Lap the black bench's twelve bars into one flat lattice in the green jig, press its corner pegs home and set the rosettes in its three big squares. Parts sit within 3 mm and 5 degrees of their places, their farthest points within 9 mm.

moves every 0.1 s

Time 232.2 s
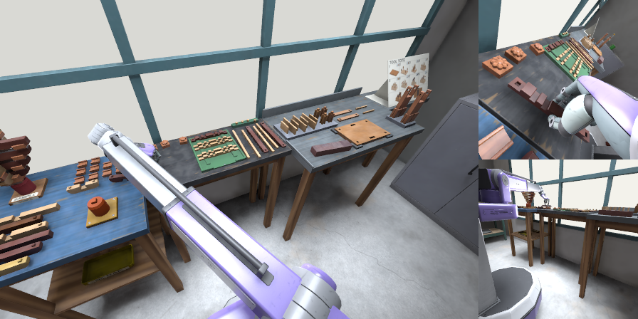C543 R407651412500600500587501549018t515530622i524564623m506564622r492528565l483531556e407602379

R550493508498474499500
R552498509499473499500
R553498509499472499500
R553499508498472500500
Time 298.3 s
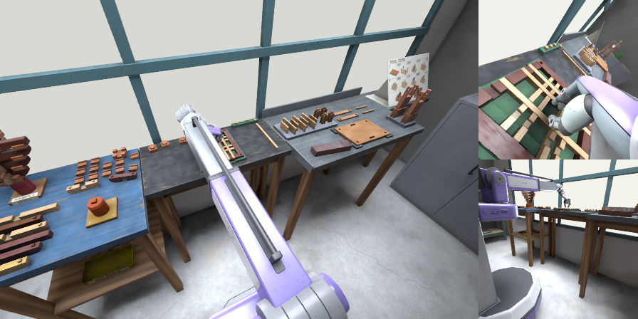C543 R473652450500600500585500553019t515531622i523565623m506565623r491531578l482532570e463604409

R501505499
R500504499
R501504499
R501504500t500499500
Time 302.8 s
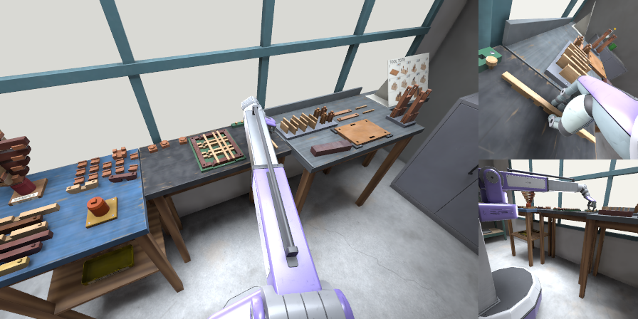C543 R542659478500600500592500538018t515531622i523564623m506564623r491531578l482532570e520609439

hold
hold
Rt500501501i500497500m500498500
Rt500504500i500494499m500495500
R500499499t500505500m500495500
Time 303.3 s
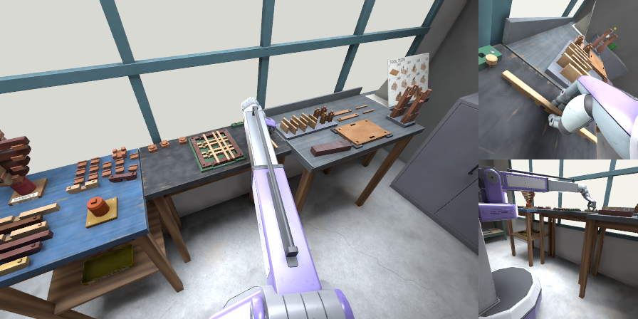C543 R542659478500600500592500538012t515533622i524560622m506561623r491531578l482532570e520610439

Rt500506500i500495499m500494500
Ri500496499m500494500
Rt500501499i500499500m500499499
Rt501506497i499498499m500498498r500500498l501500500
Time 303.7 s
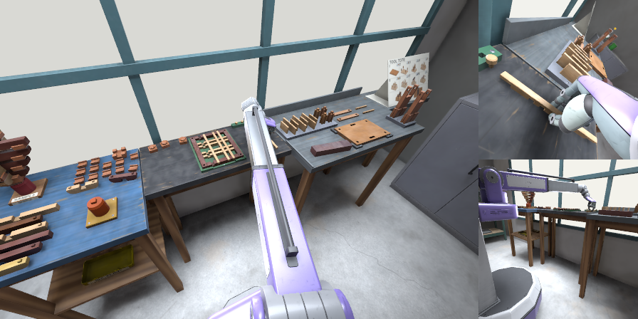C543 R542659478500600500592500538009t515534623i524558622m506558623r491531578l482532570e520610439

Rt501511495i499496499m500496497r500499496l501499497
Rt501513495i499495498m500494497l502499496
Ri499494499r500499496
Rt501511496r500499496l502500496
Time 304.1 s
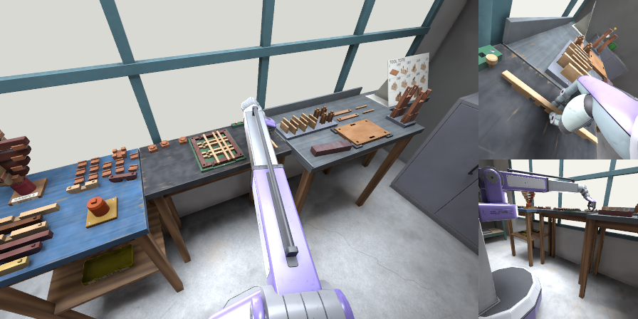C543 R542659478500600500592500538007t515536621i524558622m506558623r492530575l483531566e520610439

Rr500499496l501499496
Rr500499496l501499496
Rr500499496l501499496
R500492499r500499496l501500496
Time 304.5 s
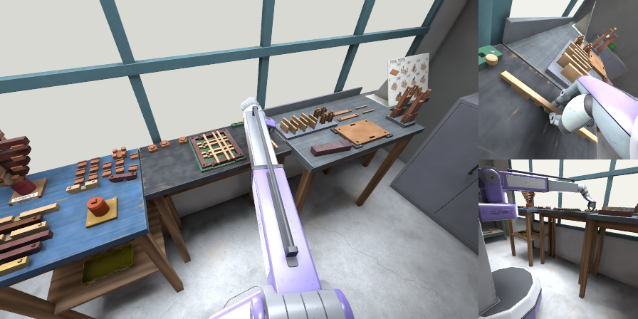C543 R542659478500600500592500538007t515536621i523557622m506558623r492529570l484530561e520610439

R500480499r500499496
R491473496r500499496
R476473489r500500496l500501498
R459480483
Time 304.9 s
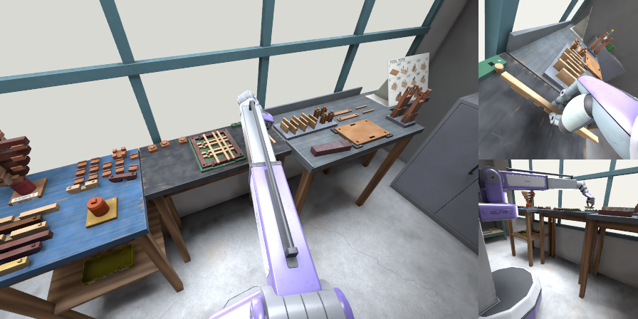C543 R535650476500600500592500538007t515536621i523557622m506558623r492528566l483531557e516603437

R449490478
R445497477501499500500r500500497
R444499476
R444499476
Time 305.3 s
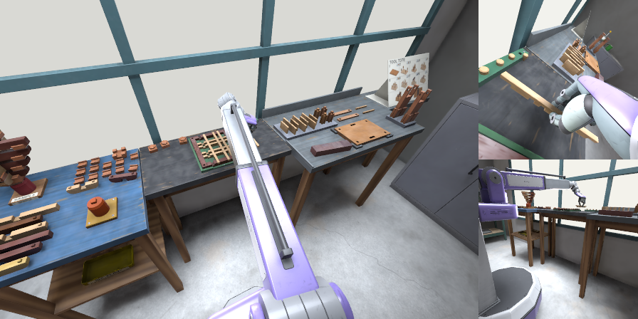C543 R516648468501600501592499539007t515536621i523557622m506558623r492529565l483531556e498601428

R443498476
R444498477
R445499477500499501500
R444499477
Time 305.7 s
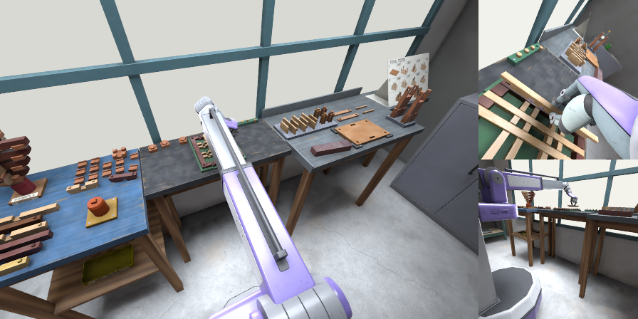C543 R490648457501600502592499540007t515536621i523557622m506558623r492529565l483531556e478601420

R444499476500499500500
R446499477
R450500479
R460502483
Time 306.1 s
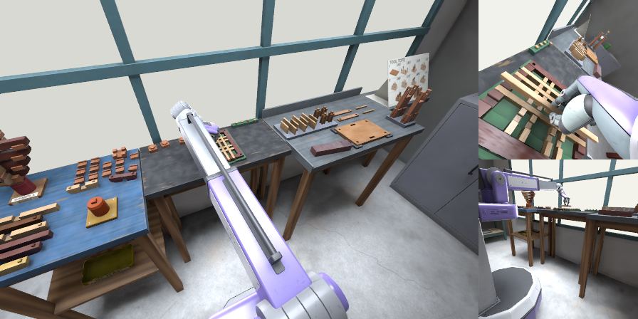C543 R468649448501600502591498540007t515536621i523557622m506558623r492529565l483531556e458601411

R473505488
R485505493500499501500
R494502497
hold
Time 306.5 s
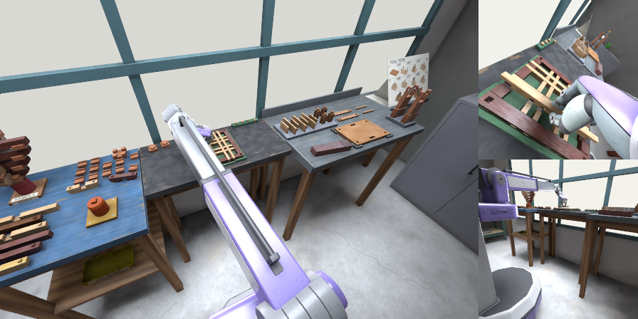C543 R462650446501600502591499541007t515536621i523557622m506558623r492529565l483531556e451603408

hold
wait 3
R502499500
hold
hold
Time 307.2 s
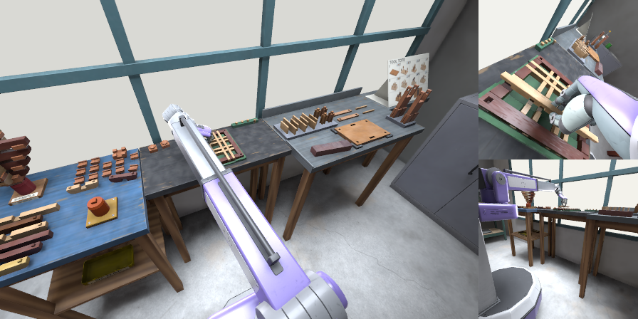C543 R463650446501600502591499541007t515536621i523557622m506558623r492529565l483531556e452603409

hold
R502502497
R502506496501501500500
R502507497
R501506499
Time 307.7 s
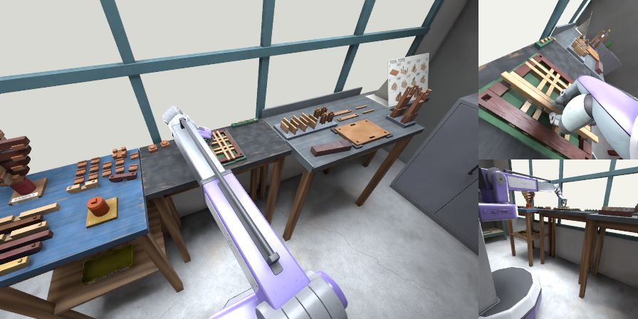C543 R463653445501600503592498540007t515536621i523557622m506558623r492529565l483531556e452605408

R501505499
R501504499
R501504499
R501504500
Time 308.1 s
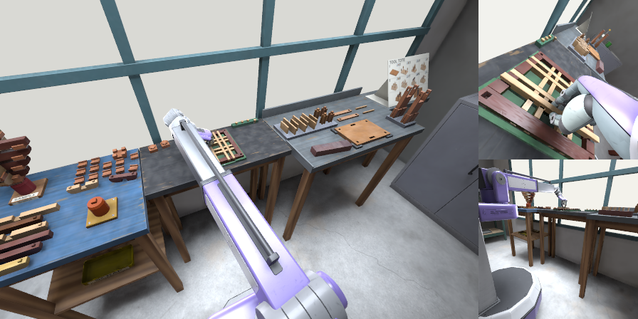C543 R463655445501600503592498540007t515536621i523557622m506558622r492529565l483531556e452607408

R501504500
R501504500
hold
hold
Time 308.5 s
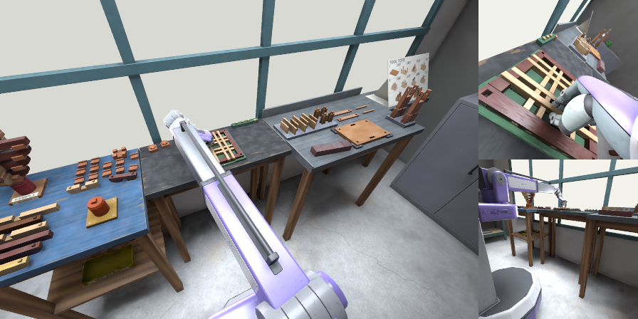C543 R463656445501600503591498540007t515536621i523557622m506558622r492529565l483531556e452608408

hold
Rt501505498i500497499m500497499r500500499
Rt499500500i500499500m500499500r500500501
Rt500499500i500501500m500501500r499500500
Rr500500499
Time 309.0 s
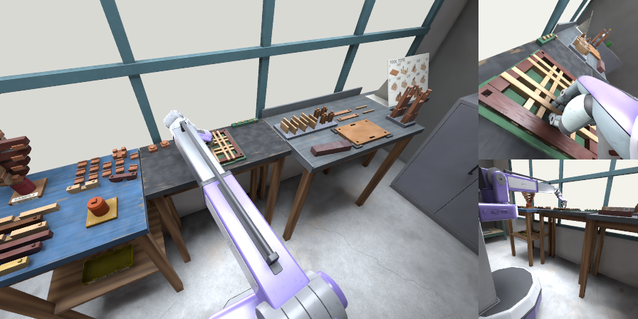C543 R463656445501600503592498540009t515534622i524558622m507558623r492529565l483531557e452608408

Rt500500499i500502501m500502500r500500499
Rt500499500m500502500
Rt500498500i500503501m500504500
Rm500505500
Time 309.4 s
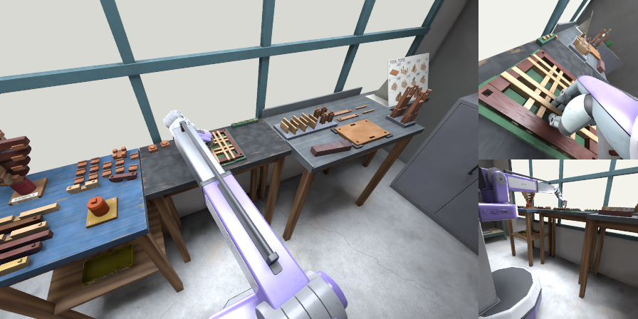C543 R463656445501600503592498540012t515532622i524560622m506559622r492529565l483531557e452608408

Rt500499500
R502499499m500505501
Rt500501500
hold
Rm500505502
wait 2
R501498499t500498500i500502501m500507503
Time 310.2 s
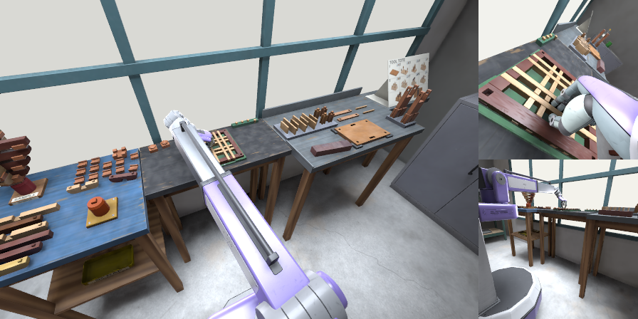C543 R463656445501600503591498540013t515533622i524561623m506561621r492529565l483531557e452608408

Rm500508503
Ri500501500
R502498500m501508502
hold
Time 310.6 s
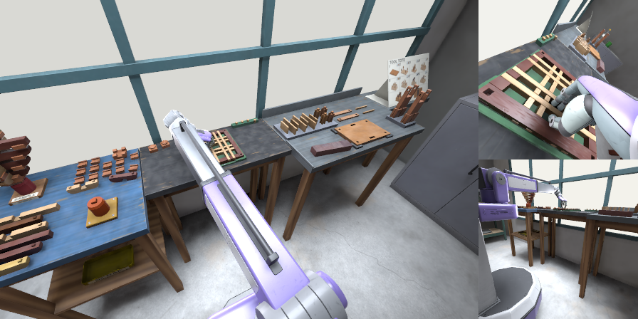C543 R463656445501600503592498540017t515531622i524562623m506563623r492529565l483531557e452608408

R502499500
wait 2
R502496500m500508502
R502492500
R502489500
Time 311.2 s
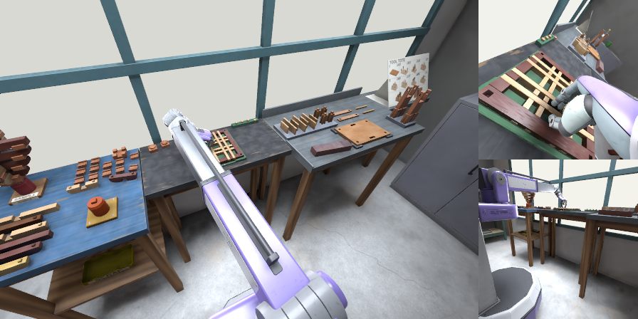C543 R463654445501600503592498540019t515531622i524563623m506567623r492529565l483531557e452607407

R503489500
R506493501m500502500
R509497502499500501500i500502500m500496499r500500503l500500505
R511499503498500501500m500495498r499501506
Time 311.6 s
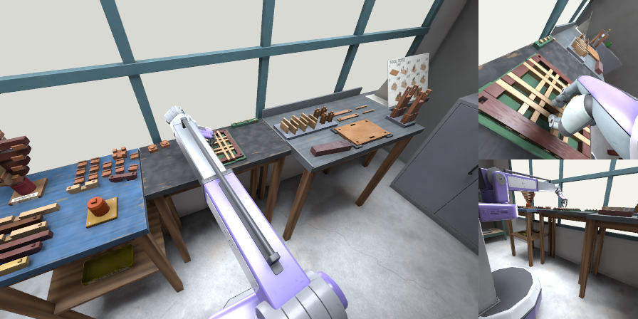C543 R465652446500600502592499540020t515531622i524563623m507568624r492528567l483531559e453604408

R511500503498500501500t500499500l499501510
R508502501i500501500l500500505
R504504500m500499500r500501503l500500503
R501505500r500501503l500501502
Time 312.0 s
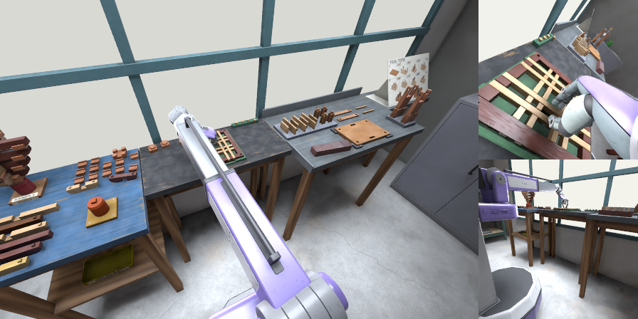C543 R467653446499600500592500540020t515530622i524565623m507566622r491530572l482531564e456605410

R501504500r500501503
R501504499r500501503l500501502
R501505499r500501503l500501502
Rt500500501l500500505
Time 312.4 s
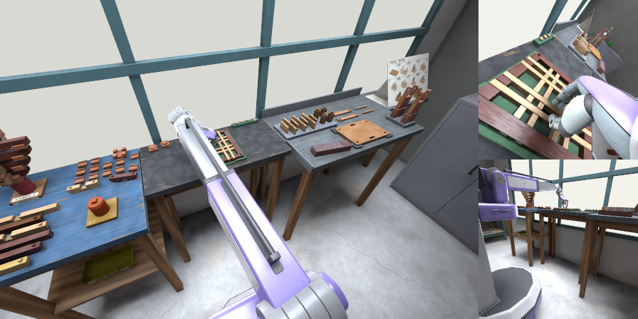C543 R462656445499600501592501540019t515531621i524565623m507565623r491531577l482532567e451608409

R501505500l500500504
Rt500499502
hold
Rt499498502
R501502500
R501495500
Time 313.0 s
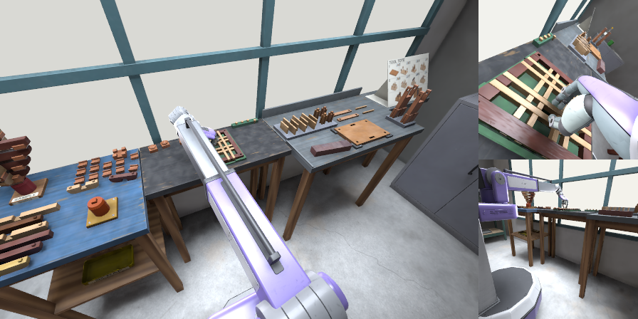C543 R462656445499600501592501540019t515531622i524565623m507565623r491532578l482532570e451608409

R501488500t499497501
R501482500t500499500
R501484499t500500499
R501491499t500501499
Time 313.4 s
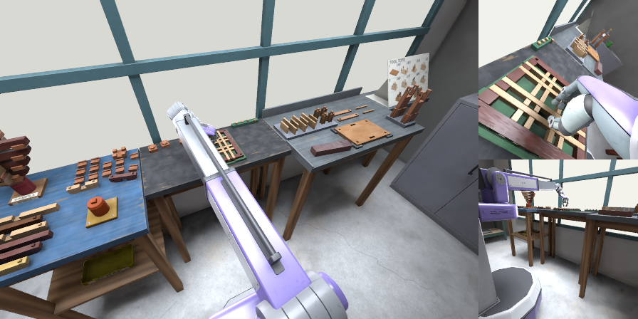C543 R467649446499600500592500540021t515529623i524565623m507565623r491532578l482532570e456601410

hold
hold
B500499500
B504492500
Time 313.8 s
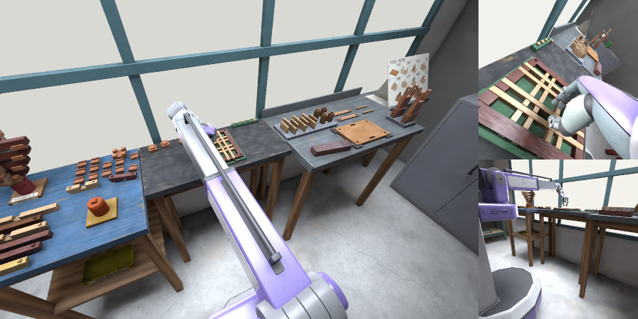C543 R467648446500600500592500540020t515530622i524565623m507565623r491532578l482532570e456601410

B510478500
B516464500
B520456500
R501499500 B521453500
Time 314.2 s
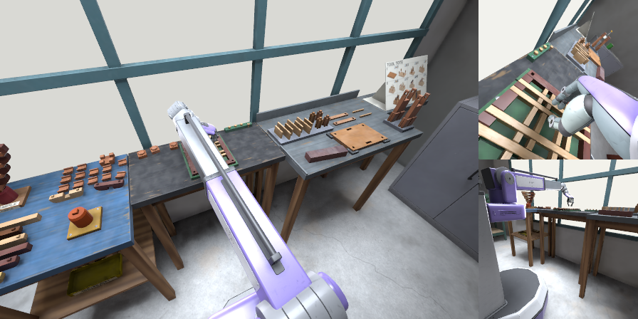C543 R464651446499600500592500540020t515530622i524565623m507565623r491532578l482532570e451604408

B519457500
B515467500
B509482500
hold
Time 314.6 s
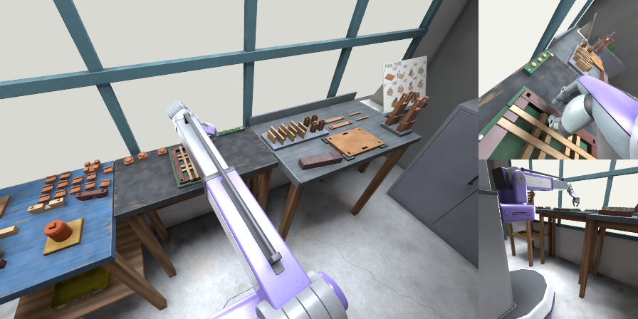C542 R464646444499600500592501540020t515530622i524565623m507565623r491532578l482532570e452598407

hold
hold
hold
hold
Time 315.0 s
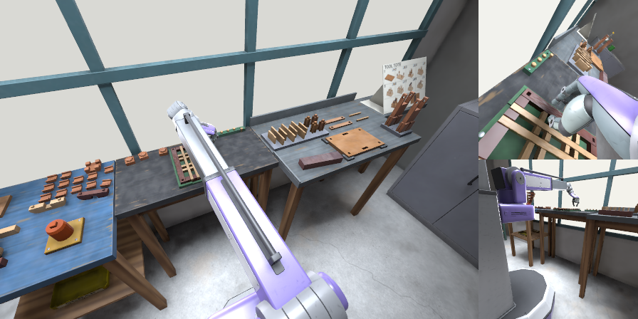C543 R463650445500600500592500540020t515530622i524565623m507565623r491532578l482532570e451602408

hold
hold
R501493499
R502489500500499500500
R506490505500492500500
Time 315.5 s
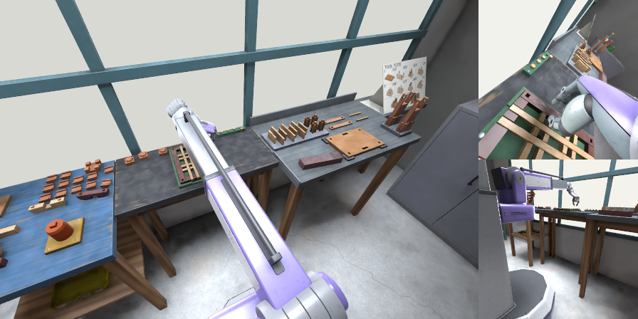C543 R463647445500600500591500541020t515530622i524565623m507565623r491532578l482532570e452600408

R512495511500484500500
R516498515500477500500
R519499518500473500500
R520499519501472500500
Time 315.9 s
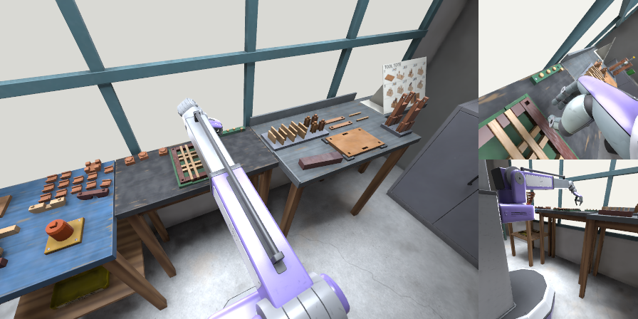C543 R469647452500600499573500569020t515530622i524565623m507565623r491532578l482532570e461600408

R520499520501471500500
R520498519501471500500
R520498520501471501500
R520499519501471501500
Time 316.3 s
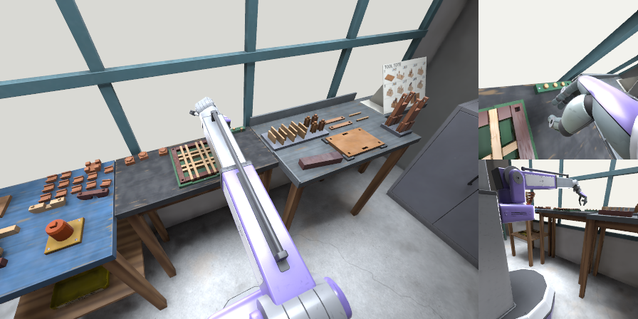C543 R477647460500600500540500592020t515530622i524565623m507565623r491532578l482532570e476600409

R520499520501471500500
R520499519500471500500
R520498519500471501500
R519498519501473501500
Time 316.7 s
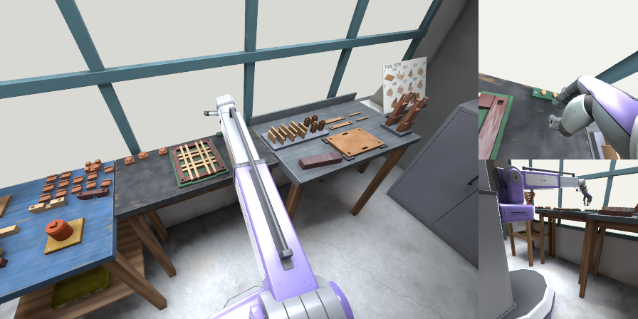C543 R484647467500600499505501600020t515530622i524565623m507565623r491532578l482532570e492600415

R516499516501476501500
R513499512500482500500
R509499508500488500500
R505499504500494500500
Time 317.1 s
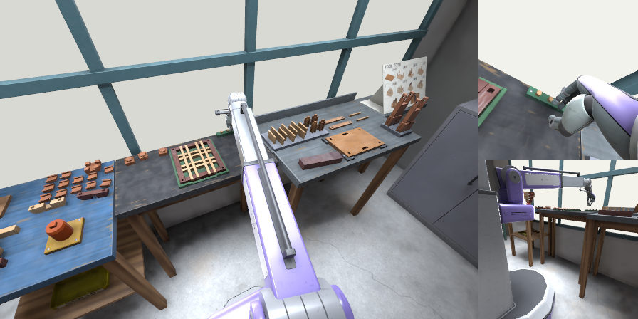C543 R489647473500600500477500597020t515530622i524565623m507565623r491532578l482532570e503600422

hold
hold
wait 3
R499499499
hold
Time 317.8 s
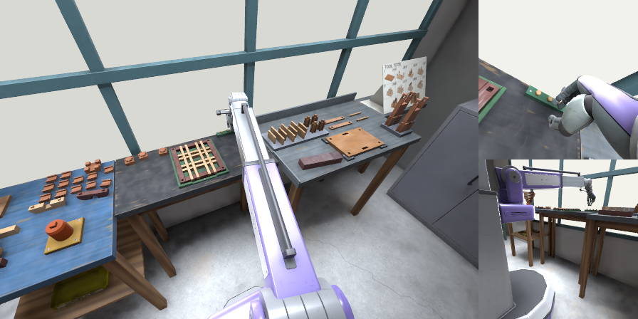C543 R489647473500600500476500597020t515530622i524565623m507565623r491532578l482532570e503600423

hold
hold
Rt500499500i500502500
Rt500491502i499512501m499493497
Rt500477503i498525500m498483488
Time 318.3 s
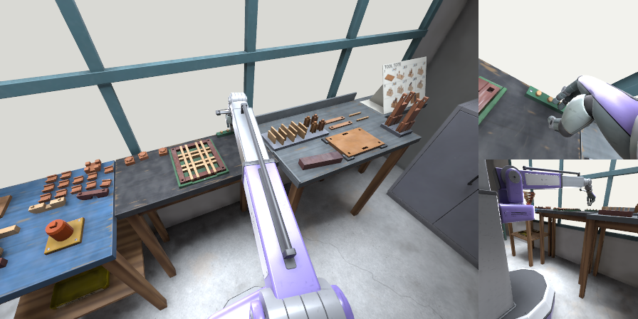C543 R489647473500600500476500597026t515525623i523572623m506561621r491532578l482532570e503600422

Rt500467501i495532497m499475473
Rt501472498i496527495m501482471
Rt500480497i494516496m501489478
Rm501495489
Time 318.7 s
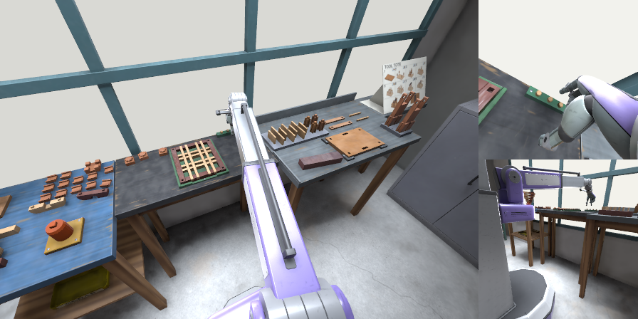C543 R489647473500600500476500597062t515493623i517602619m506539591r491532578l482532570e503600422

Rm500497495
hold
R505499502
R512500509m500500499
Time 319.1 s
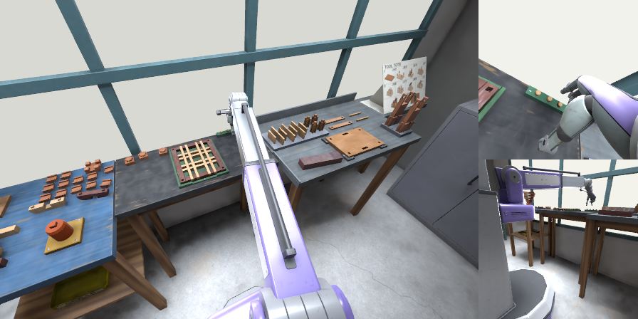C543 R490647474500600500476500597065t515490622i516603619m506537587r491532578l482532570e504600423

R522503518t501504500i500497501
R530505526t501507500i500494502
R531507526t500510500i499491503
R525508521t500511500i500490503
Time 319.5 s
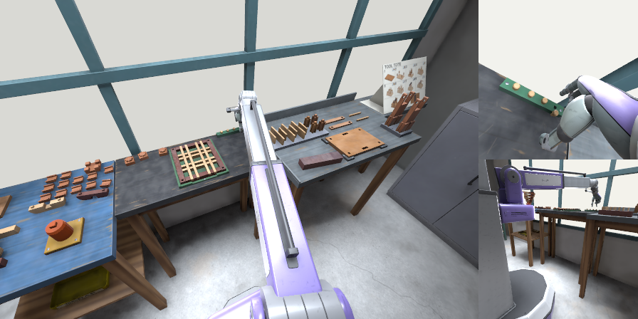C543 R501650484500600499476501597053t515498622i515596621m506537587r491532578l482532570e512602432

R515507512t500511500i500490502
R507503504t500511500i500489502
Rt500510500i500489501
Rt500508500i500490501
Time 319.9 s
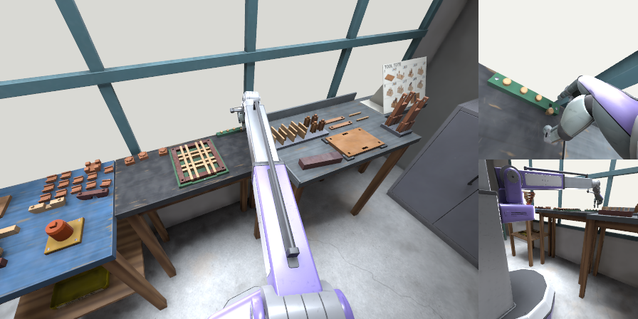C543 R504651486500600499476501597036t515510622i515585623m506537587r491532578l482532570e516603435

Rt500506500i500491500
Rt500504500i500490500
Rt500505500i500492500
Rt500506500
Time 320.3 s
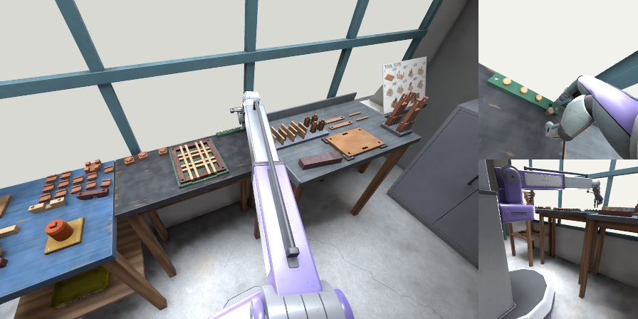C543 R504651486500600500476501597023t515516622i516573623m506537587r491532578l482532570e516603435

Rt500508500i499497500
Rt500499499i500495499
Rt501510497i502486497m500499497r500499497l501500499
Rt500501500i500501500m500499500r500499500l500500501
